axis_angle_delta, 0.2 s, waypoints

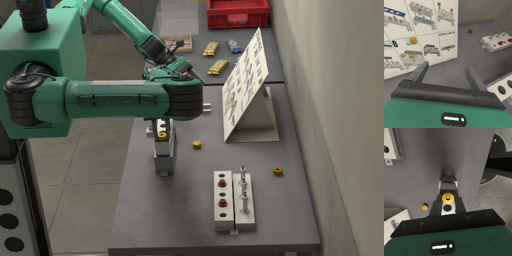R 378 73 134, 0 0 -100, -98 -22 0, 28. L 482 350 159, 69 -40 -60, -50 -86 1, 96. Base. Camera 558 -1699 1195, -4 86 -51, 100 2 -5

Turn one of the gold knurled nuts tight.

right position: 0.0 0.0 0.0; rotation: 0.00 0.00 -1.00 25.8; gripper: 1.8
left position: 0.0 0.0 0.0
base: 0.0 0.0 0.0
